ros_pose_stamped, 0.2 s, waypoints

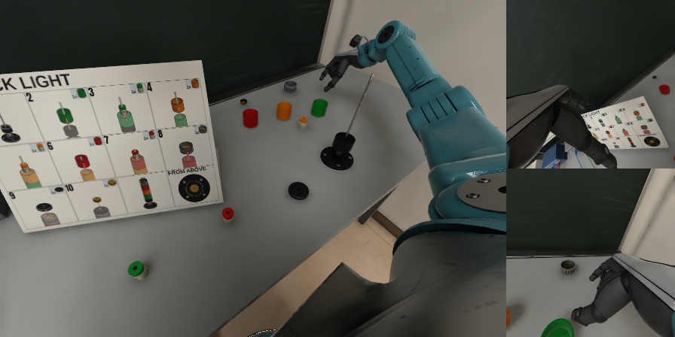R 587 -671 84, 32 39 -87, 78 -63 0, 42, tips 15 8 125, 15 86 126, 6 44 74. L 468 -68 501, 0 0 -100, -100 0 0, 96, tips 15 12 123, 21 -106 124, 4 -106 125. Base. Camera 193 -48 418, 52 -41 -75, -61 -79 0
right_pose: {position: {x: 0.5875, y: -0.6709, z: 0.0837}, orientation: {x: -0.871, y: -0.418, z: -0.234, w: 0.110}}
right_gripper: {position: 0.0422}
right_thumb: {thumb_x: 0.0154, thumb_y: 0.0078, thumb_z: 0.1246}
right_index: {index_x: 0.0151, index_y: 0.0862, index_z: 0.1256}
right_middle: {middle_x: 0.0061, middle_y: 0.0438, middle_z: 0.0739}
left_pose: {position: {x: 0.4679, y: -0.0678, z: 0.5009}, orientation: {x: -0.707, y: 0.707, z: 0.000, w: 0.000}}
left_gripper: {position: 0.0960}
left_thumb: {thumb_x: 0.0152, thumb_y: 0.0120, thumb_z: 0.1231}
left_index: {index_x: 0.0212, index_y: -0.1057, index_z: 0.1242}
left_middle: {middle_x: 0.0041, middle_y: -0.1062, middle_z: 0.1253}
base: {forward: 0.0000, left: 0.0000, turn_left: 0.000}

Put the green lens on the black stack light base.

right_pose: {position: {x: 0.5874, y: -0.6709, z: 0.0839}, orientation: {x: -0.869, y: -0.422, z: -0.232, w: 0.112}}
right_gripper: {position: 0.0423}
right_thumb: {thumb_x: 0.0153, thumb_y: 0.0077, thumb_z: 0.1248}
right_index: {index_x: 0.0152, index_y: 0.0866, index_z: 0.1258}
right_middle: {middle_x: 0.0061, middle_y: 0.0438, middle_z: 0.0741}
left_pose: {position: {x: 0.4679, y: -0.0678, z: 0.5009}, orientation: {x: -0.708, y: 0.707, z: 0.000, w: 0.000}}
